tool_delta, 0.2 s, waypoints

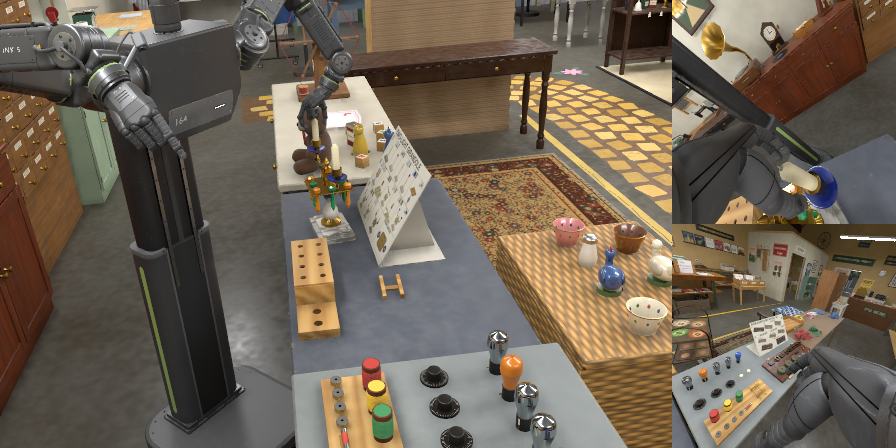R -276 338 954, 44 87 21, 43 0 -90, 53, tips 12 -5 104, 12 84 105, 5 37 62, -8 34 55, -18 33 50. L -110 642 1924, 1 100 2, 94 -2 35, 50, tips 12 -7 105, 20 -70 105, 5 -70 105, -8 -34 55, -18 -33 50. Base. Camera 961, -3 46 89, 100 7 0

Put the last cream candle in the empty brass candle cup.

R500500500500500500501t500500500i499499500m500500499l500501499 L493501467500500500501t500500500i500500500m500500500r500500500l500500500 B500500500
